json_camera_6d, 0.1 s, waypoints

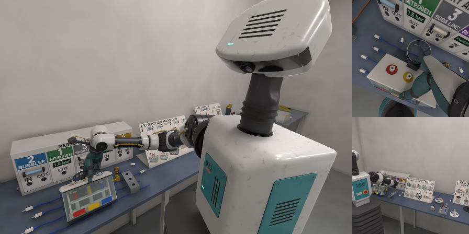R -407 289 750, 4 97 -23, -59 21 78, 86, tips 15 -4 124, 24 98 125, 6 98 126, -10 42 56, -22 41 51. Base. Camera 685, 7 -94 -33
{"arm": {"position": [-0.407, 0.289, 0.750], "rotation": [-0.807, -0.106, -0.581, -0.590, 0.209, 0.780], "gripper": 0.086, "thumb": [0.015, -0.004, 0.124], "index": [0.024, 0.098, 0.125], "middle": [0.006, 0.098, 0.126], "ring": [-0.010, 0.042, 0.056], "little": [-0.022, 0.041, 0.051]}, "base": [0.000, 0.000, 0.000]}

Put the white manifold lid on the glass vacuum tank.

{"arm": {"position": [-0.400, 0.292, 0.742], "rotation": [-0.794, -0.110, -0.598, -0.608, 0.132, 0.783], "gripper": 0.072, "thumb": [0.016, 0.028, 0.125], "index": [0.023, 0.081, 0.127], "middle": [0.006, 0.083, 0.125], "ring": [-0.011, 0.042, 0.056], "little": [-0.021, 0.041, 0.052]}, "base": [0.000, 0.000, 0.000]}
